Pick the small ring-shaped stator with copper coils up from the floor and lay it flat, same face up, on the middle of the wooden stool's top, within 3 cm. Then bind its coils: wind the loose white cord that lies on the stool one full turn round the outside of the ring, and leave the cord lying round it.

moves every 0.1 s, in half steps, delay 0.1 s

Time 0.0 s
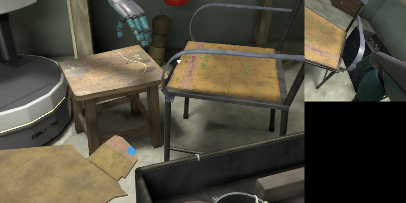C532 R487591490500600500582500442093t515490622i521603619m504605623r487605619l472601598e439540514

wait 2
Ri501500500r500493502l500498501
Ri502500500m501500500r500464501l501481507
Rm502500500r501442485l504457503
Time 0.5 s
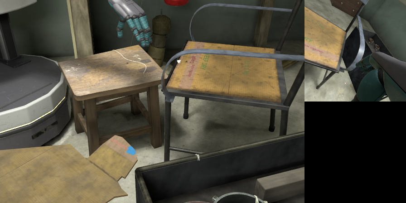C532 R487591490500600500582500442093t515490622i521603619m504605623r487604620l472601599e439540514

Rm502500500r503440464l509440482
Ri501500500r504462462l509452467
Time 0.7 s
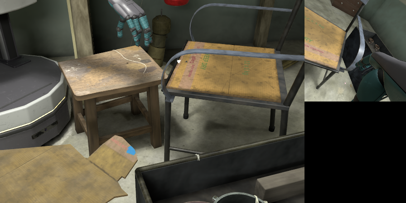C532 R487591490500600500582500442093t515490622i523603619m505605623r487570620l473581605e439540514

Rr503484472
Rl502495487
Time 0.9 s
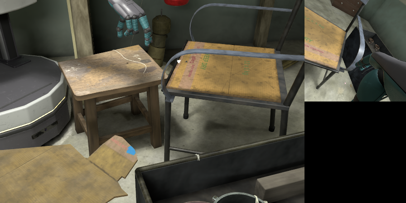C532 R487591490500600500582500442093t515490622i524603619m506605623r491534587l480536581e439540514

Rl502498494
R487512494t500504500i500497501m500496500r500500497
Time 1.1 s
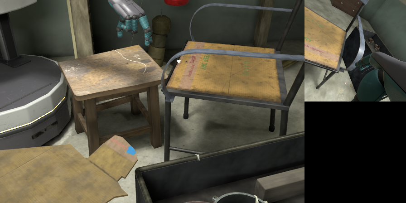C532 R487591490500600500582500442093t515490622i524603619m506605623r491532580l481534574e439540514

R471528485t500507500i500494502m500493500r500500498
R459542479500490500500t500510500i500491503m500490500
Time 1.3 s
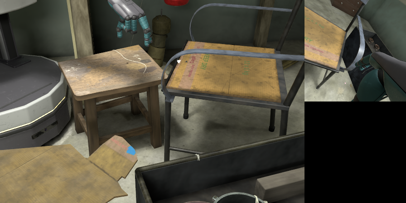C532 R486592490500600500582500442093t515491622i524603619m506604623r491531579l481532572e438541513

R451546476501476498500t500511500i500492502m500489500
R448550476502468497500t500511500i500491502m500489500
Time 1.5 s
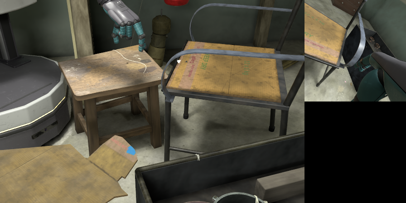C532 R481596488500600500583500445086t515497622i524598621m506598623r492532578l482532571e434544511

R450550474502464497500t500511500i500491501m500489500
R450550474501464498500t500510500i500490501m500489500
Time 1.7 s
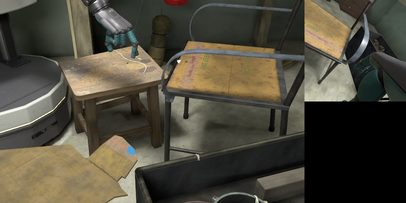C532 R474603485502600501591499458070t515505622i524591623m506589623r492532578l482532571e424551504

R448548473501464498500t500507500i500489500m500489500
R450548474501464498500t500506500i500489500m500495500
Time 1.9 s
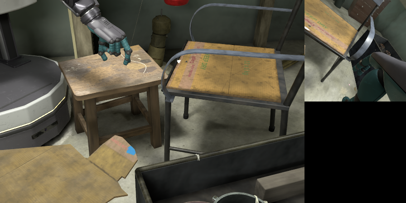C532 R469608482502600501596498471057t515512622i524584623m506582623r492532578l482532571e419556499

R450550474503462500500t500505500i500497500m500495500
R448550476503462500500t500506500i500497500m500496500
